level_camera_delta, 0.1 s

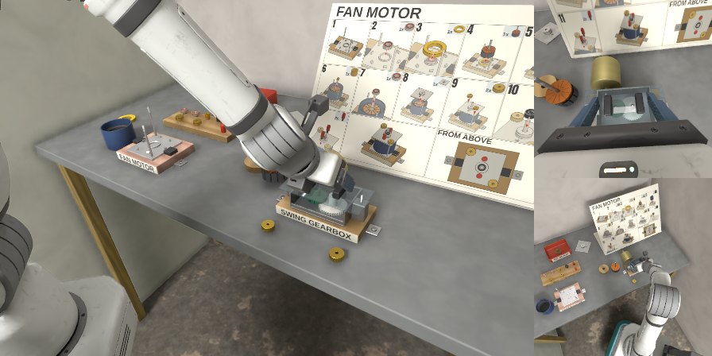R 80 374 536, 40 72 57, 82 -1 -57, 87. Base. Camera 461, -4 56 83, 100 8 0

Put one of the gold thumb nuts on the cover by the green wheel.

R495476498480475488460 B500500500
